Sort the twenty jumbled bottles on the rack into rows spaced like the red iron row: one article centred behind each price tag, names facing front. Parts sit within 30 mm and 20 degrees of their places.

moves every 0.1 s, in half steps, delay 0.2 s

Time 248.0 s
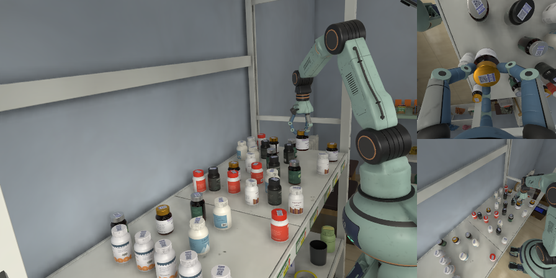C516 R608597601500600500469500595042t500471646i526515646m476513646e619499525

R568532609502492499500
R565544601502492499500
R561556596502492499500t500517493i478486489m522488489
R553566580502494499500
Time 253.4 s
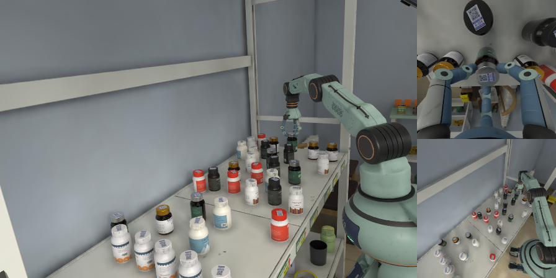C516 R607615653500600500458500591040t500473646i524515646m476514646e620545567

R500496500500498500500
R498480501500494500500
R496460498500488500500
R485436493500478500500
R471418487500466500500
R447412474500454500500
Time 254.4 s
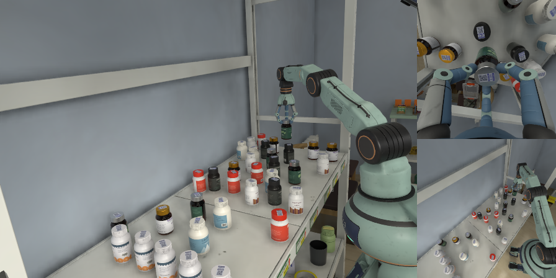C516 R590589645500600501418500558040t500473646i524515646m476514646e612536561

R387478448500426500500
R386490446500424500500i485489493m514492494
R386500447498422501500
R386512447498422501500
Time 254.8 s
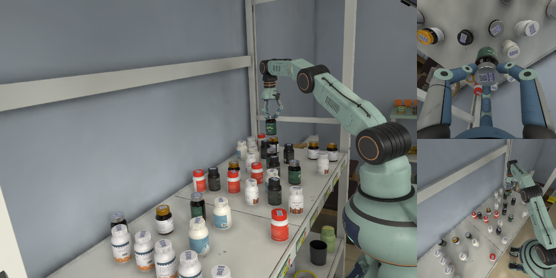C516 R569583635500600501401500512040t500473646i524515646m476514646e601531554

R387524448500424500500
R391540450500426500500
R397554453498428501500
R411572458498432501500
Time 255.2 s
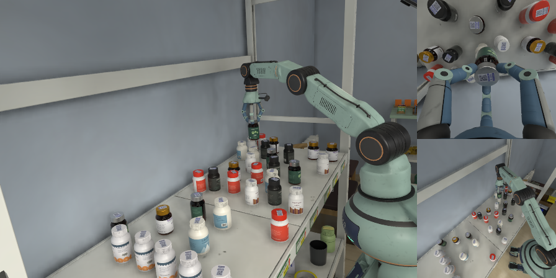C516 R544587622500600501411501454040t500473646i525514646m476514646e588534549

R424588466500438500500
R445594475501448502500
R464592484500458503500
R481578491498470501500
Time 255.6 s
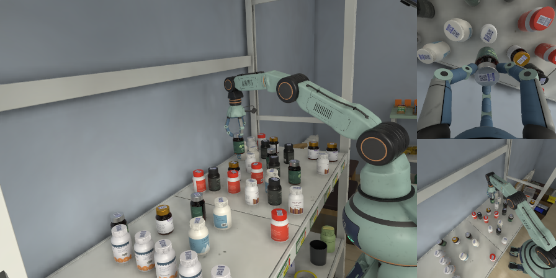C516 R525604613501600500444501417040t500473646i525514646m476514646e579541546

R490564497500478500500
R497548500501488502500
R500532500501496502500
R502518499
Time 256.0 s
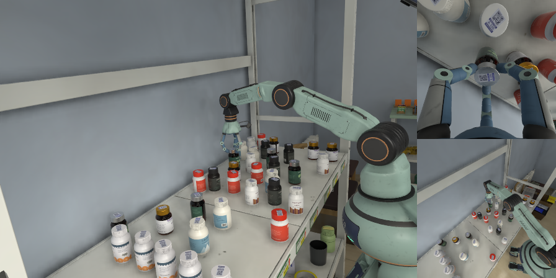C516 R521621611500600500464500407040t500473646i525514646m476514646e577545546

R500510500
R500504500500500500500
hold
Ri484489492m514491494
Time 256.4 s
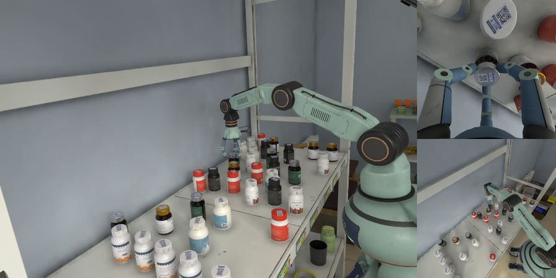C516 R522624611500600500464500407040t500473646i525514646m476514646e577546546

hold
Rt500510497i487491495m511493496
R498502501t500504499i496497499m504498499
R498500501t500499500i501501500m499501500
Rt500497500i503502500m497502500
R500500500t500495500i504502500m496502500
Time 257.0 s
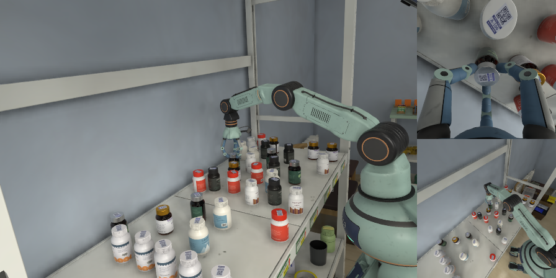C516 R522624611500600500465500406041t500472647i526514646m476514646e577546546

R500490500t500489500i508505500m491505500
R503476500t500492500m493504500
R516460501i504503500
R534450500i501501500
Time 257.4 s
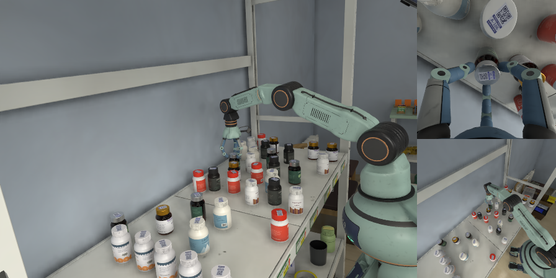C516 R521623611500600500465500406056t500464647i531518647m470518646e577545546

R569458500
R599476501m499500501
R606488500
R593496500
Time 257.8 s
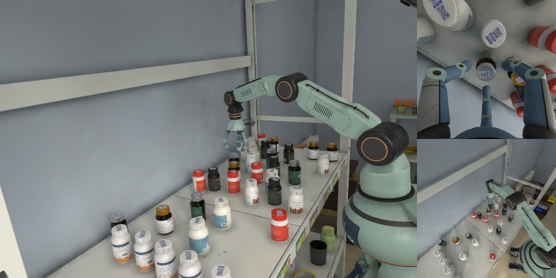C516 R533614612500600500465500407062t500461647i534520647m467519646e585530543

R573500499
R554500500
R534500500
R516500501
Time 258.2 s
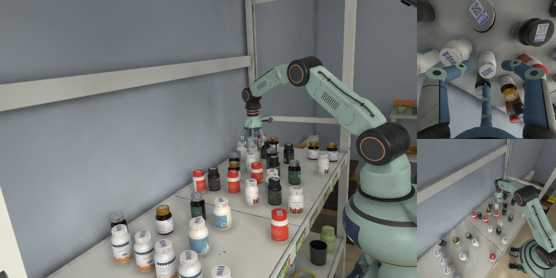C516 R552613612499600500464500407062t500461647i534520647m466519647e594521541

R506500501
hold
R500500500
hold
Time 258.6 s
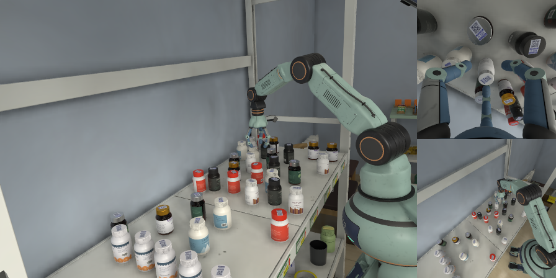C516 R555613612500600500464500407062t500461647i534520647m466519647e595520541

R497500500
R486500498
R470502497
R457508494
R448518493
R461532493
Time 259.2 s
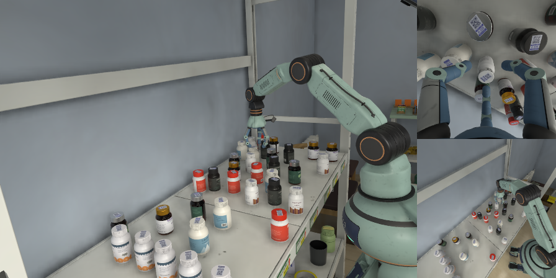C516 R551613612500600500464500407062t500461647i534520647m466519647e592523541

R479542498t500506500i495497500m506497500
R493540500t500512500i490494500m511494500
R497534500i490494500
R499524498t500505499i494496499m507496498
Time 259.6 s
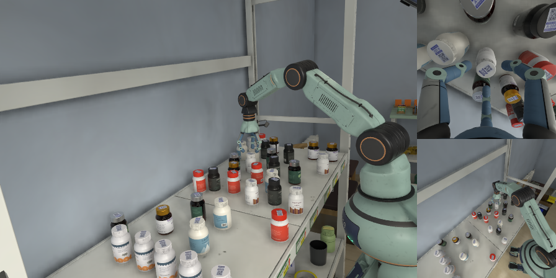C516 R544621610500600500464500407057t500464647i532519647m468518647e588528543

R500516500t500501500i497498500m503498500
Rt500506498i494496498m508495497
Rt500514495i485491493m516491493
Rt500521491i477487488m524486487
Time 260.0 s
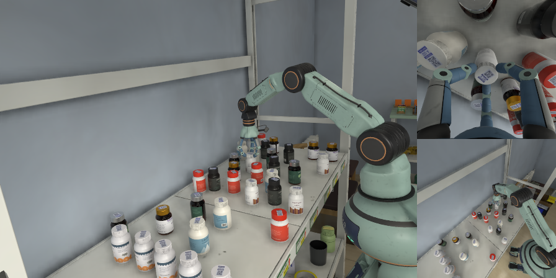C516 R543625610500600500464500407041t500471646i524514646m475514647e587529544

Rt500519492i478488489m522486488
R500500500i479488490m521486489
R500498500t500517493i480488490
R500482500i481488490
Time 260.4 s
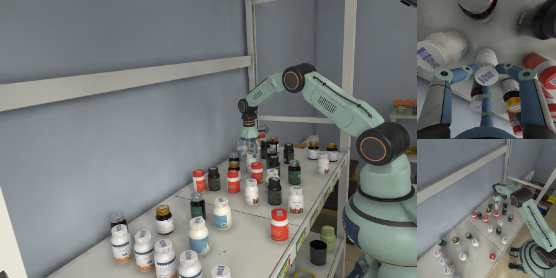C516 R544626610500600500464500407037t500474646i522513646m477514646e587529544

R500466500m520487490
R500458500
R500462500i482488491
R500476500
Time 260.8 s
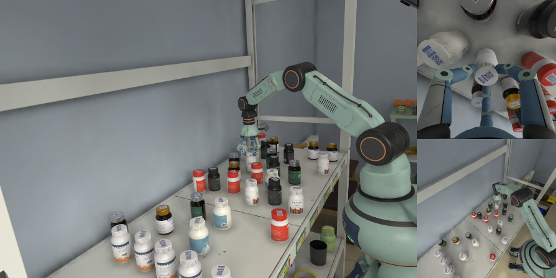C516 R544621610500600500464500407037t500473646i522513646m477514646e588527542

hold
hold
hold
R502480499500510500500
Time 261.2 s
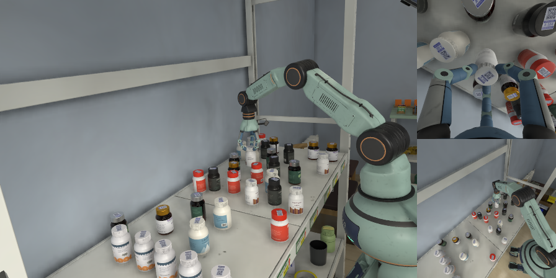C516 R544616610500600500464500407037t500473646i523513646m477514646e589526542

R504458499500524500500
R516442498500540500500
R528432497500554500500
R543432494500566500500m519486491
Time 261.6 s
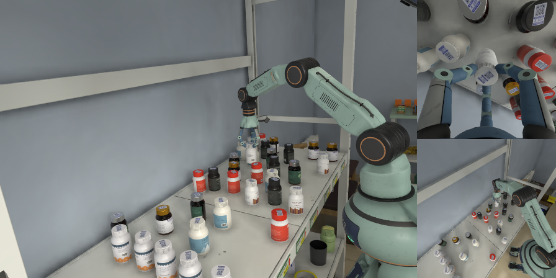C516 R546607610500600500444500417037t500473646i523513646m477514646e591522540

R557440491499574498500
R565452491499576498500
R569464490500578500500
R569476490500578500500t500516494i483488492m518487491
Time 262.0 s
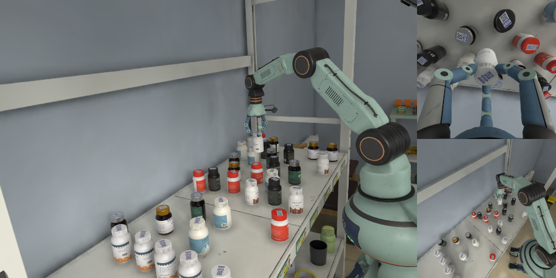C516 R557596609500600500412500453037t500473646i522513646m477513646e598513535

R568484488499578498500
R566492490499578498500t500515494i484489492
R569496490499578498500m517488491
R569500490500578500500i485490493m516488492
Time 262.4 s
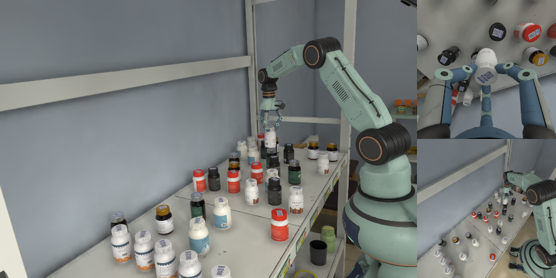C516 R572592607500600500401500512037t500473646i522513646m477513646e605506530

R566506490502578499500t500514495
R566514490499578498500
R565520491499578498500
R563528492500578500500
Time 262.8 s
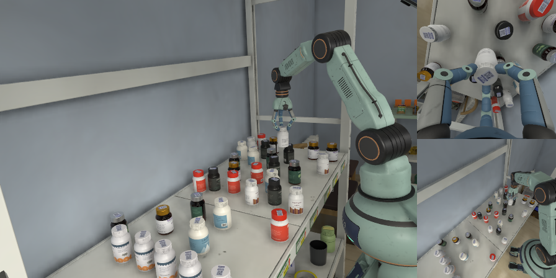C516 R589594605500600500430500571037t500473646i522513646m477513646e612502527

R560538491500576500500i487490493m515489492
R557550491499578498500i487490494m515489493
R551560493500576497500
R538568495502570499500
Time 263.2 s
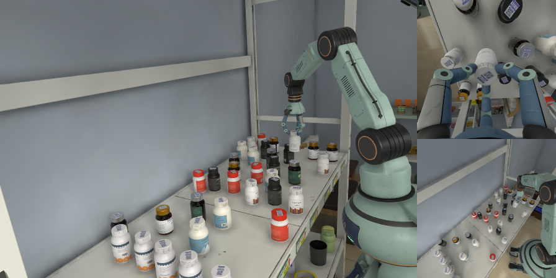C516 R601602603500600499475500597037t500473646i523513646m477513646e616501527

R527570496500562500500
R518566497500550500500
R509558499502538499500
R503546498502522499500
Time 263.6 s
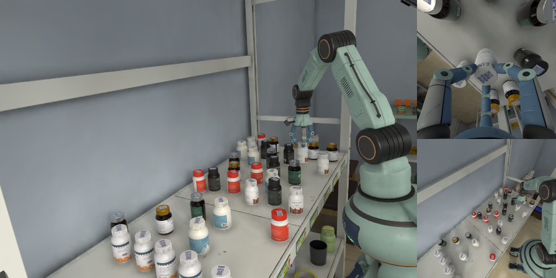C516 R607617603500600500522500598037t500473646i523513646m477513646e617504533

R500534500500510500500
R500520500t500512496i490492496m511491495
R500510500t500510497i493493497m509492496
R500504500t500510496
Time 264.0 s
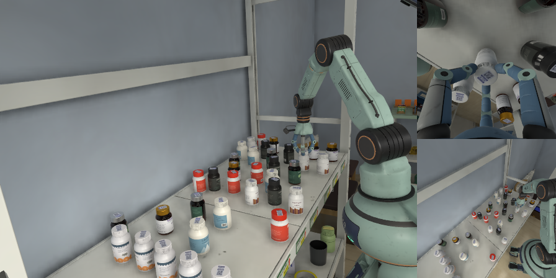C516 R608625602500600500533500594038t500473646i523513646m477513646e616507537

Rm508492496
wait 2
R499502498t500505498i496497498m505496498
R499504498t500500501i500499500m501500500
Rt500498500i502501500m498501500
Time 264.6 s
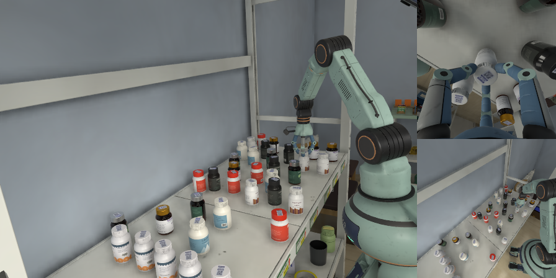C516 R608626602500600500533500594038t500472646i523512646m476513646e616507537

R500502500t500496500i504502500m496502500
R500490500t500491499i509505500m491505500
R497476502t500492500i508505500
R483460510
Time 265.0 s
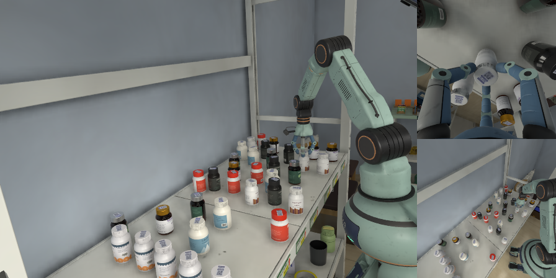C516 R608624602500600500533500594052t500465646i529516646m471516646e616507536

R462454520m498502500
R429462538
R401476554
R391490561
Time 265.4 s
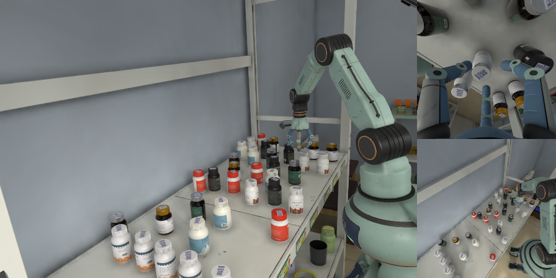C516 R599616607500600500533500594060t500462646i533518646m467519646e613507536

R388496563
R387498561
R390500559
R399502555
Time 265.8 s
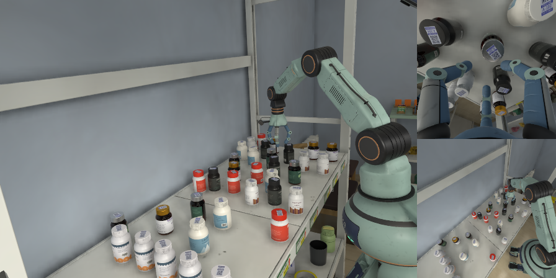C516 R571614621501600499533500594060t500462646i533518646m467519646e603519545

R412502548
R430502540
R450502530
R468500518
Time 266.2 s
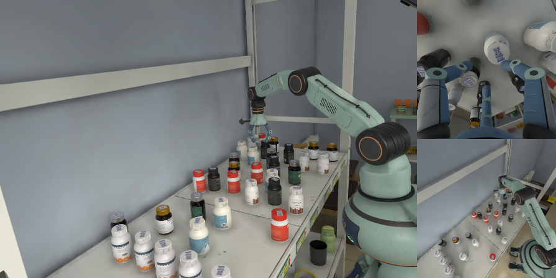C516 R554614630501600499533500594060t500462646i533518646m467519646e593538554

R484500509
hold
hold
hold
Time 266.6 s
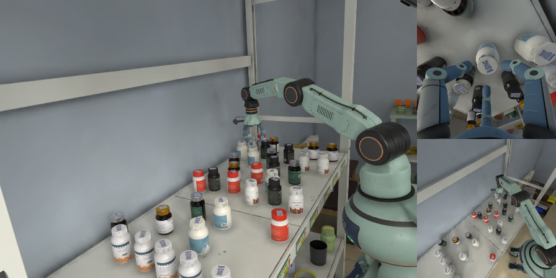C516 R550615632500600500533500594060t500462646i533518646m467519646e591545556

R500516503
R500532503t500506500i495498500m505497500
R500538503t500502500i498500500m502499500
R500534500t500508498i490495498m510494497
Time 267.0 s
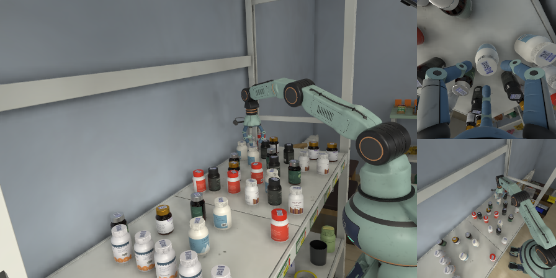C516 R550619633500600500533500594056t500465647i531518646m469518647e591546557

R500526500t500505500i497498500m504498500
R500516500i497498501m503498501
R500510500t500497501i502501501m498501501
Rt500505498i492496497m507496497
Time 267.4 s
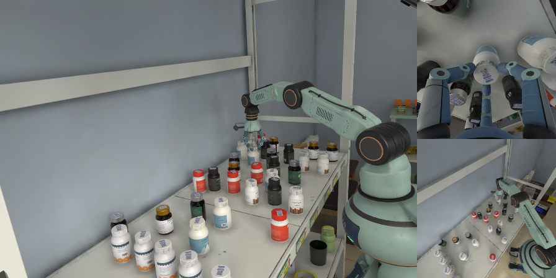C516 R550624633500600500533500594046t500469646i527516646m474515646e591548557

Rt500515495i481489492m519489492
R500498500t500521492i475486488m524486488
R500492500m523487489
R500488500t500518493i477487489
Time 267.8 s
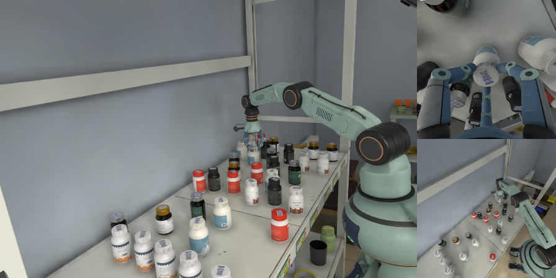C516 R550624633500600500533500594041t500471646i525515645m476513645e591548558

R500486500
R500486500m522488489
R500490500
hold
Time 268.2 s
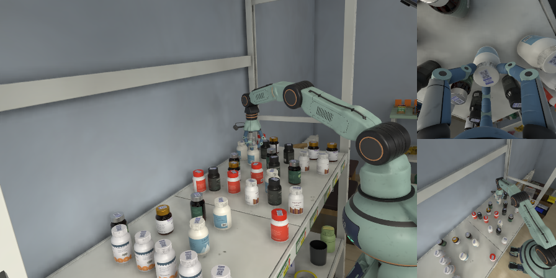C516 R550621633500600500533500594040t500471646i525515645m476513645e591547557

hold
hold
R496498488
R490500475
R487502465i478486490m523489490
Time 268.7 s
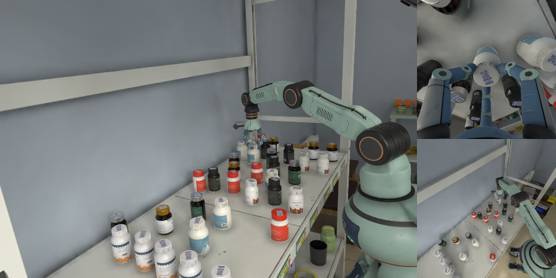C516 R549621632500600500533500594040t500471646i525515645m476513645e591546557

R486504463
R490508475
R495514489
R498512497
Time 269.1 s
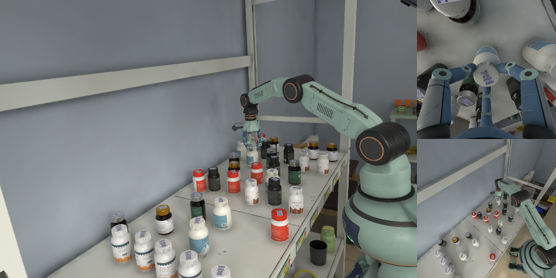C516 R547622625500600500533500594041t500471646i525514646m477514645e589539552

R500508500
Ri476487488m522488489
hold
hold
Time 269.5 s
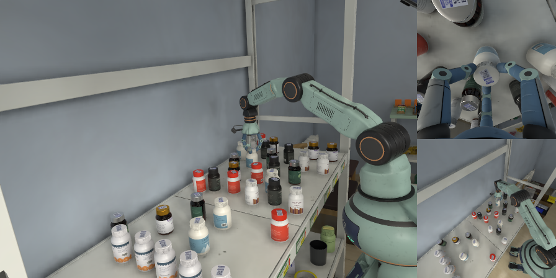C516 R547624625500600500533500594041t500471646i526514646m477514646e589540552

R500502500t500509497i488493495m512494495
R500504500t500499500i500499500m501500500
Rt500498500i502501500m498501500
Rt500496500i503502500m497502500
R500492500t500492500i507504500m492505500
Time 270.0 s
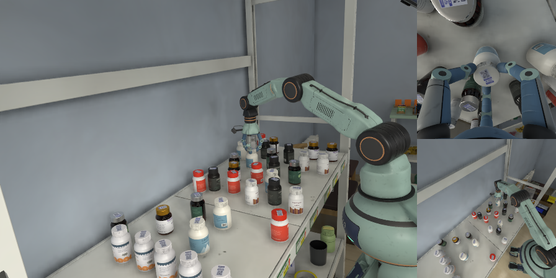C516 R547624625500600500533500594044t500470646i527515646m476515646e589540552

R498478497t500491500i507505500m491505500
R494460485t500495501i505503501m493504501
R486450466m497501501
R471454435
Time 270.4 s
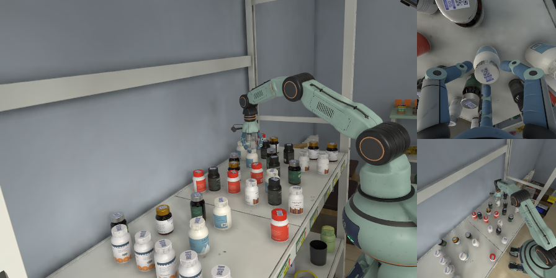C516 R546620623500600500533500594061t500461646i534519646m467519646e589537551

R458466407
R451478393
R451488390
R451494390
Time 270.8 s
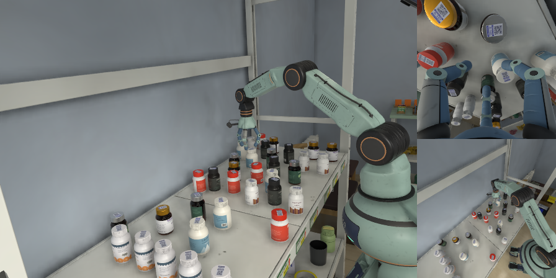C516 R537612602500600500533500594062t500461647i534520647m467519647e587523538

R451498390
R451502390
R451502393
R455504402
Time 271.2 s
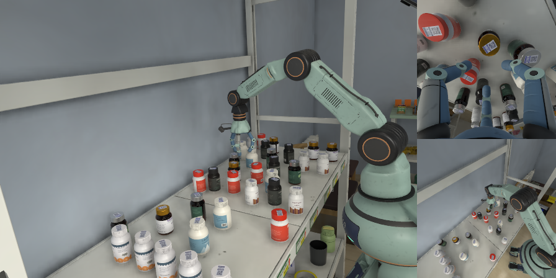C516 R527612577500600500533500594062t500461647i534520647m467519647e584514524

R462506412
R468508432500500500500
R477510450
R486508470
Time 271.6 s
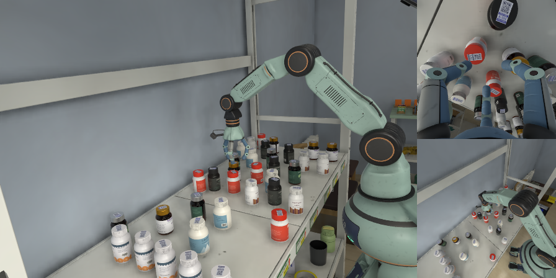C516 R520613561500600501533499594062t500461647i534520647m467519647e582511515

R493506487
hold
hold
hold
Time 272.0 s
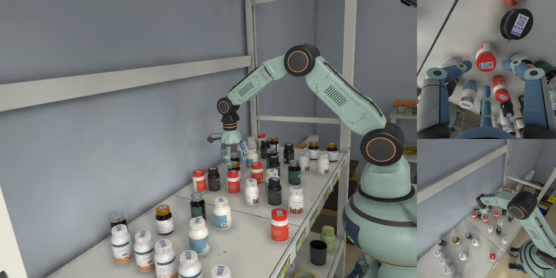C516 R518614556500600500533500594062t500461647i534520647m467519647e581511513

R499510496t500498500i501501500m498501500
R500524493
R500536493
R500542497t500507500i494497500m506497500
R500540500t500503499i497498499m503498499
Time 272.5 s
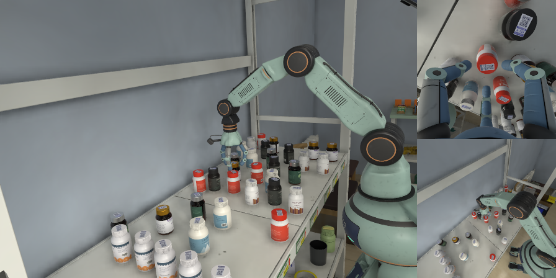C516 R518619555500600500533500594065t500460647i535520647m465520647e580512513

R500532500t500509498i488493497m512493497
R500522500t500505500i495497500m504497500
R502514499i501501501m503498501
Rt500503501m498502501
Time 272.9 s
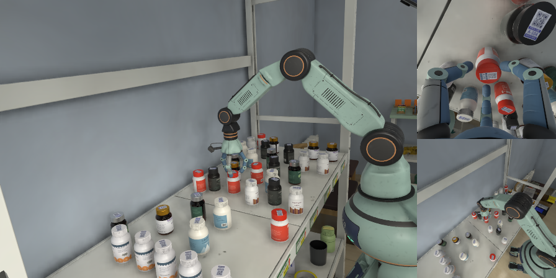C516 R518626555500600500533500594049t500467646i528516646m472516645e577515515

R500502500t500504499i493496498m506497498
Rt500511495i482489493m516491493
Rt500517493i474485488m524486489
R500492500t500517493i477487489
